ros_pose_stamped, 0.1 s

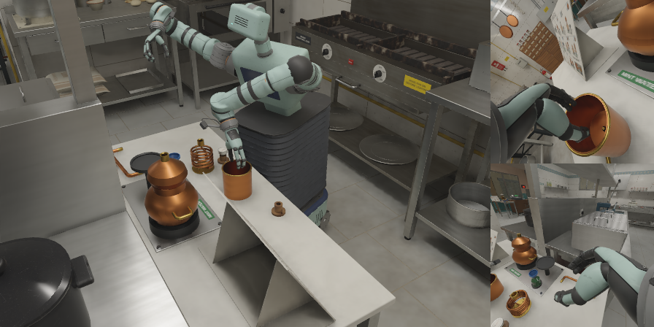R 498 -218 381, 11 66 -74, 98 -17 -1, 46, tips 13 10 105, 18 69 105, 3 68 105. L 588 245 125, 1 5 -100, -33 -94 -6, 43, tips 13 -11 105, 18 -67 106, 4 -66 105. Base. Camera 1494 1121 927, -62 -57 -54, -66 75 -3
right_pose: {position: {x: 0.4981, y: -0.2179, z: 0.3811}, orientation: {x: -0.716, y: -0.600, z: -0.272, w: 0.232}}
right_gripper: {position: 0.0462}
right_thumb: {thumb_x: 0.0126, thumb_y: 0.0096, thumb_z: 0.1046}
right_index: {index_x: 0.0180, index_y: 0.0686, index_z: 0.1050}
right_middle: {middle_x: 0.0030, middle_y: 0.0684, middle_z: 0.1052}
left_pose: {position: {x: 0.5878, y: 0.2453, z: 0.1251}, orientation: {x: -0.985, y: 0.169, z: -0.002, w: 0.028}}
left_gripper: {position: 0.0426}
left_thumb: {thumb_x: 0.0128, thumb_y: -0.0112, thumb_z: 0.1047}
left_index: {index_x: 0.0177, index_y: -0.0670, index_z: 0.1056}
left_middle: {middle_x: 0.0035, middle_y: -0.0658, middle_z: 0.1055}
base: {forward: 0.0000, left: 0.0000, turn_left: 0.000}

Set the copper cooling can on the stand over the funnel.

right_pose: {position: {x: 0.4978, y: -0.2179, z: 0.3812}, orientation: {x: -0.716, y: -0.600, z: -0.272, w: 0.231}}
right_gripper: {position: 0.0466}
left_pose: {position: {x: 0.5879, y: 0.2456, z: 0.1143}, orientation: {x: -0.985, y: 0.169, z: -0.003, w: 0.028}}
left_gripper: {position: 0.0379}
left_thumb: {thumb_x: 0.0129, thumb_y: -0.0152, thumb_z: 0.1042}
left_index: {index_x: 0.0177, index_y: -0.0641, index_z: 0.1051}
left_middle: {middle_x: 0.0035, middle_y: -0.0640, middle_z: 0.1050}
base: {forward: -0.0001, left: -0.0002, turn_left: 0.000}
